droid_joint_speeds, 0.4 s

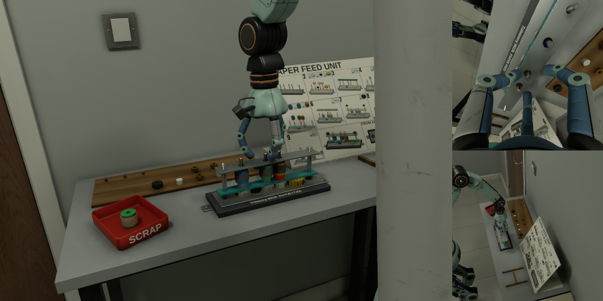R joints -9 21 118 -4 33 14, 405 58 105, 1 -2 -100, 100 -3 1, 48, tips 0 -21 146, 33 19 147, -33 18 146. Torso joints 271. Base. Camera -199 371 357, 89 -31 -34, -36 -93 -7

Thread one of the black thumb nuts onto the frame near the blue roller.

[-0.01, -0.10, -0.02, 0.01, 0.11, -0.07, 0.54, 0.000, -0.030, 0.000, 0.009, 0.005, -0.001, -0.007, 0.006, -0.001, 0.000, 0.000, 0.000, 0.000]
